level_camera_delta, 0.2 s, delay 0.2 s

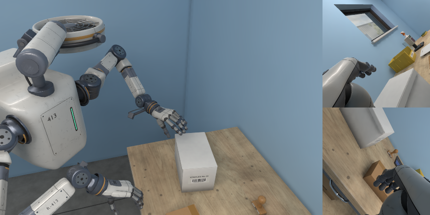R -122 752 498, 19 96 -21, 88 -8 46, 58, tips 15 10 125, 21 84 125, 4 84 125, -12 84 122, -28 86 109. L 54 685 804, 55 72 -43, -43 68 59, 96, tips 15 12 123, 21 -105 125, 4 -106 126, -13 -107 122, -28 -104 102. Camera 891, 0 56 83, 100 0 0

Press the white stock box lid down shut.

R500500500t500500500m500500500r500500500l500500500 L499488509500499500500t500500500i500499500m500500500r500500500l500500500
